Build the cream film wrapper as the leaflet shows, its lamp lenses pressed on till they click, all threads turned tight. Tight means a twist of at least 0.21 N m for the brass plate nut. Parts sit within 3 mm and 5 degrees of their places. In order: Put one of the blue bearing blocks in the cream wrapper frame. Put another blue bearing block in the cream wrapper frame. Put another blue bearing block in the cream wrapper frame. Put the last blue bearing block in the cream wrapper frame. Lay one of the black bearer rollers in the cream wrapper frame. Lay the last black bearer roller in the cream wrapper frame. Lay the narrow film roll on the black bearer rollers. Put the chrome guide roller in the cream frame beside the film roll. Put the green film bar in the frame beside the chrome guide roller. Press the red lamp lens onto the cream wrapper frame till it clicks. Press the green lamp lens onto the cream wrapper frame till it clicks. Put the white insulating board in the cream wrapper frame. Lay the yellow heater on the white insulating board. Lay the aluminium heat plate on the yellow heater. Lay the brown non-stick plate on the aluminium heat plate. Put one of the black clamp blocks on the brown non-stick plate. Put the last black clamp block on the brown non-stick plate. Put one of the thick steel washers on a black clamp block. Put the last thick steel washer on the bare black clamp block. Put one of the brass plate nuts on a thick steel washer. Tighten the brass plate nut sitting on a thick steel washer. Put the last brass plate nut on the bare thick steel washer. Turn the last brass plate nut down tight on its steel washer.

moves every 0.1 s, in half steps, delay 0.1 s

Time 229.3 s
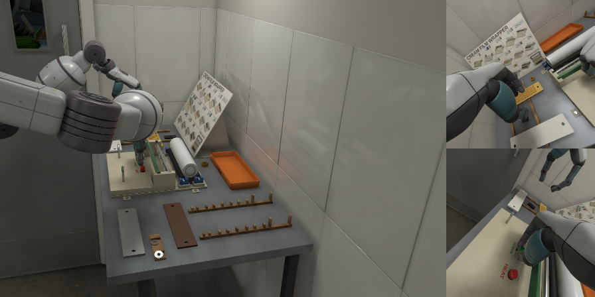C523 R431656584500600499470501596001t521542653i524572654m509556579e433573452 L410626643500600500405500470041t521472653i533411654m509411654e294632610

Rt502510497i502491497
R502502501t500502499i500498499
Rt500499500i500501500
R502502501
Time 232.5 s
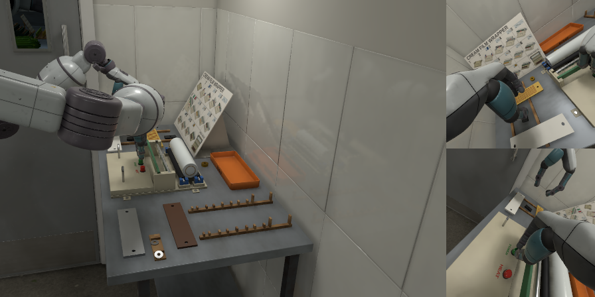C523 R432650584500600500470500596000t522545653i525567656m509554593e434570451 L410626643500600500405499470041t521472653i533411654m509411654e294632610

Rt500504500
Rt500505500
Rt500502499i500497499
Rt500502499m500500498
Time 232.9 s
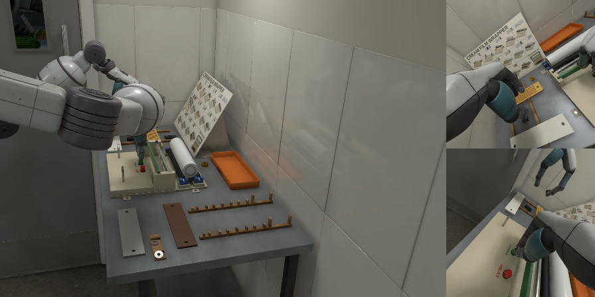C523 R432650584500600500470500596000t521548654i525565655m509554593e434570451 L410626643500600500405499470041t521472653i533411654m509411654e294632610

Rt500502499
hold
hold
Ri500499500
hold
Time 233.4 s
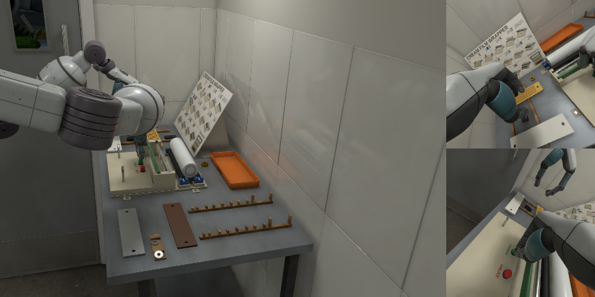C523 R432650584500600500470500596000t521547654i525563655m509554591e434570451 L410626643500600500405499470041t521472653i533411654m509411654e294632610

hold
Rt501504499i501497499m500500498
R499502502m500500496
R498504503t500504499
R500506504m500500497
